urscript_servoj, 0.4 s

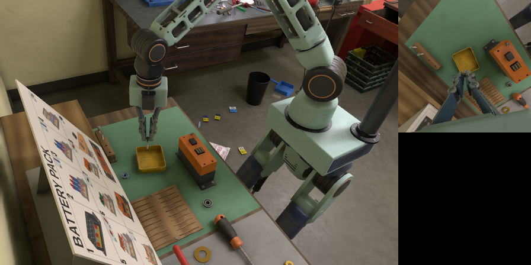R joints 56 39 49 101 -36 56 -57, 498 -176 139, 1 -1 -100, -90 44 -1, 8. Torso joints 371. Base. Camera 790 469 795, -44 -60 -67, -85 51 11
servoj([0.9854, 0.6882, 0.8606, 1.7625, -0.6282, 0.9729, -0.9904])
rq_move(240)
set_torso([0.371])
set_base([0.000, 0.000, 0.0000])

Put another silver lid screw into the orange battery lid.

servoj([1.1318, 0.6628, 1.0973, 1.9386, -0.7070, 0.9882, -1.6368])
rq_move(255)
set_base([0.000, 0.000, -0.0001])
